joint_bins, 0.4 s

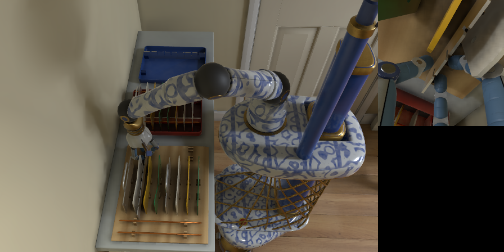R joints -44 49 -42 99 40 53 -16, 509 120 38, -8 -1 -100, 100 1 -8, 23, tips 0 -20 146, 17 10 146, -17 9 146. Torso joints 579. Base. Camera 295 820 1143, 4 -60 -80, -100 -4 -2

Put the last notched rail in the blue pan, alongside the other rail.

128 128 128 128 128 128 128 24 128 131 128 124 126 128 131 126 128 128 128 128 128
